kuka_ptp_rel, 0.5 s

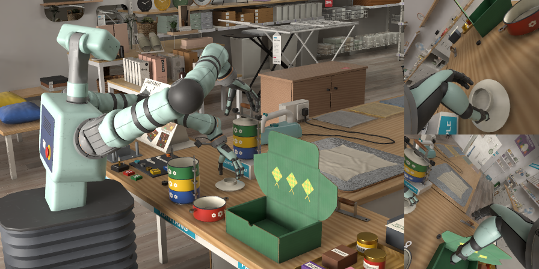R joints 120 80 -83 109 -118 91 -150, 519 -221 364, 0 0 -100, 100 0 0, 81, tips 13 -10 103, 18 89 104, 3 90 105. L joints 81 37 -77 72 104 -49 -1, 597 30 50, 0 0 -100, -49 87 1, 64, tips 13 -1 104, 18 -77 105, 3 -77 105. Torso joints 221. Base. Camera -285 -1750 812, 38 88 -29, 91 -41 -4

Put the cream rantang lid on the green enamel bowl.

L: PTP_REL {A1 -2.58, A2 -1.31, A3 0.28, A4 -1.65, A5 -1.61, A6 2.35, A7 -2.37}
L: GRIP(63.8)
